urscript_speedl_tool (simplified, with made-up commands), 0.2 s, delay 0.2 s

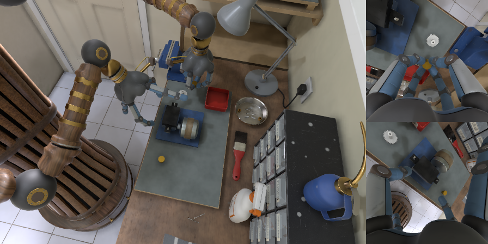R -80 705 456, 56 82 -12, -18 -2 -98, 109, tips 0 -65 179, 144 0 159, 0 64 179, -146 0 157. L 79 739 609, -1 100 0, -87 -1 49, 18, tips 0 19 178, 19 0 178, 0 -18 178, -18 0 178. Camera 876, 3 87 49, 100 -4 0

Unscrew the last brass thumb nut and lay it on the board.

right: speedl(in_tool([-0.003, -0.007, 0.003, -0.01, 0.01, 0.02]), a=5)
right: rq_move(112)
right: set_thumb([0.000, 0.000, 0.000])
right: set_index([0.000, 0.000, 0.000])
right: set_middle([0.000, 0.000, 0.000])
right: set_ring([0.000, 0.000, 0.000])
left: speedl(in_tool([-0.046, 0.004, 0.154, 0.00, 0.00, 0.62]), a=5)
left: rq_move(251)
left: set_thumb([0.000, 0.000, 0.000])
left: set_index([0.000, 0.000, 0.000])
left: set_middle([0.000, 0.000, 0.000])
left: set_ring([0.000, 0.000, 0.000])
